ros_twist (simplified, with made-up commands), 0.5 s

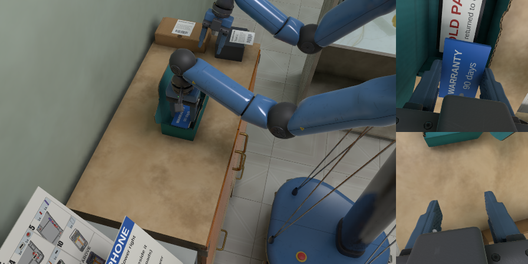R 617 -218 136, 19 32 -93, 98 -3 19, 60. L 629 72 93, 1 0 -100, -100 3 -1, 53. Base. Camera 379 818 1040, 16 -58 -80, -96 -27 1

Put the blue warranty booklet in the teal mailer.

right_twist: {linear: {x: 0.000, y: 0.000, z: 0.000}, angular: {x: 0.00, y: 0.00, z: 0.00}}
right_gripper: {position: 0.060}
left_twist: {linear: {x: 0.024, y: -0.135, z: -0.019}, angular: {x: 0.00, y: 0.02, z: 0.01}}
left_gripper: {position: 0.047}
cmd_vel: {linear: {x: 0.000, y: 0.000}, angular: {z: 0.000}}
